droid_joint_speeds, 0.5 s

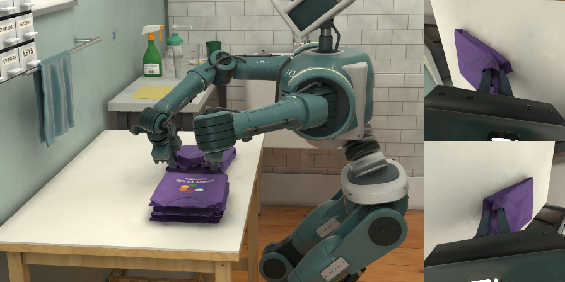R joints 99 -21 -125 48 -70 107 67, 462 4 799, -11 -64 -76, -7 -76 65, 15. L joints 89 47 -105 133 -111 39 -88, 339 13 801, 14 -65 -75, 6 76 -64, 15. Torso joints 249. Base. Camera 89 1783 1406, 14 -95 -29, -99 -14 -2

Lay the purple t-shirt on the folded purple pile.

[0.11, 0.10, 0.16, 0.13, 0.06, -0.15, 0.05, 0.87, 0.22, -0.02, 0.02, 0.03, 0.23, 0.30, -0.06, 0.87, 0.000, 0.000, 0.000, 0.000]
